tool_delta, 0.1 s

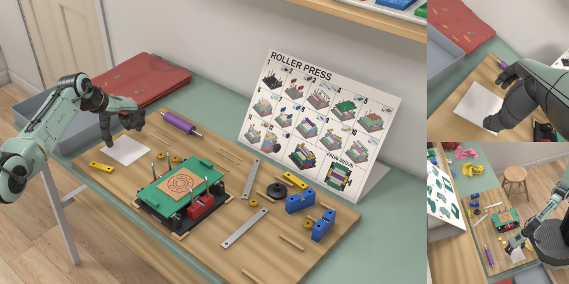R -307 879 1155, 1 100 0, 66 -1 75, 83, tips 19 5 149, 31 107 150, 8 107 150, -13 48 80. Base. Camera 965, -3 62 78, 100 4 0

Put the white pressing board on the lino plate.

R503501518499501500501t500500500i500500500m500500500r500501500 B500500500
